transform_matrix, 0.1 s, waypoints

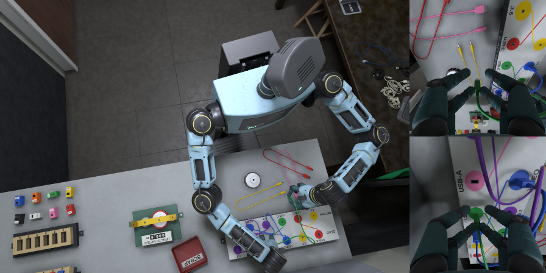R 588 -97 86, 0 19 -98, -99 13 3, 23, tips 19 -20 131, 19 19 131, -19 8 131, -19 -8 131. L 429 58 166, -3 -23 -97, 99 -13 0, 23, tips 19 20 131, 19 -20 131, -19 -12 131, -19 11 131. Base. Camera 322 -302 1209, -23 8 -97, 30 95 0
right matrix: -0.137 -0.991 -0.003 0.588 -0.973 0.134 0.188 -0.097 -0.186 0.029 -0.982 0.086; gripper: 0.023; thumb: 0.019 -0.020 0.131; index: 0.019 0.019 0.131; middle: -0.019 0.008 0.131; ring: -0.019 -0.008 0.131
left matrix: 0.123 0.992 -0.031 0.429 0.965 -0.127 -0.229 0.058 -0.231 -0.001 -0.973 0.166; gripper: 0.023; thumb: 0.019 0.020 0.131; index: 0.019 -0.020 0.131; middle: -0.019 -0.012 0.131; ring: -0.019 0.011 0.131
base: 0.000 0.000 0.000

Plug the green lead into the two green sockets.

right matrix: -0.134 -0.991 0.007 0.588 -0.974 0.133 0.183 -0.097 -0.182 0.018 -0.983 0.085; thumb: 0.019 -0.019 0.131; index: 0.019 0.020 0.131; middle: -0.019 0.005 0.129; ring: -0.019 -0.005 0.129
left matrix: 0.122 0.992 -0.030 0.430 0.966 -0.125 -0.228 0.057 -0.230 -0.001 -0.973 0.166; thumb: 0.019 0.019 0.131; middle: -0.019 0.004 0.123; ring: -0.019 -0.005 0.123
base: 0.000 0.000 0.001
